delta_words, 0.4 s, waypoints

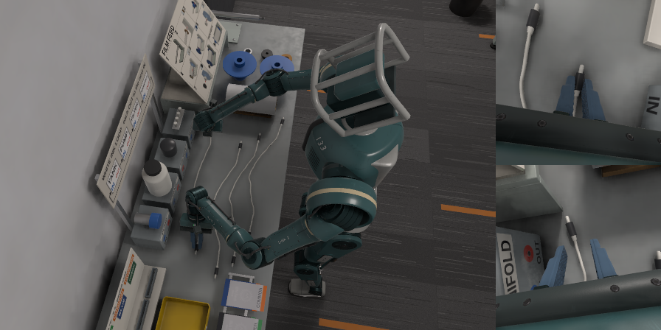R -155 1481 998, 4 89 46, 100 -1 -8, 36. L -189 1509 510, -6 85 -53, -99 0 11, 12. Base. Camera 1532, 0 87 49, 100 0 0

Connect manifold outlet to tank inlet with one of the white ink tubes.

R right 0 L right 3 near 12 ccw 1 close 12 B500500500
